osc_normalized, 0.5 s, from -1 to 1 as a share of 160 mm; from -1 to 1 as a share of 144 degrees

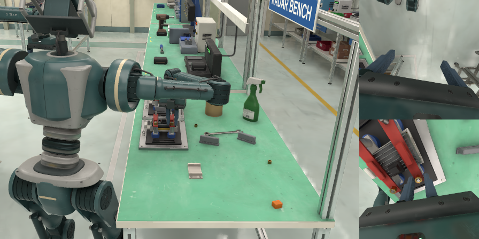R 382 -301 944, 0 -1 -100, 3 -100 1, 23. L 328 256 1162, 0 0 -100, 0 100 0, 110. Base. Camera -1142 -662 1619, 90 19 -39, 22 -97 3

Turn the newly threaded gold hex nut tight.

[0.004, -0.001, 0.000, 0.001, -0.001, -0.009, 0.99, 0.000, 0.000, 0.000, 0.000, 0.000, 0.000, -1.00, 0.000, 0.000, 0.000]
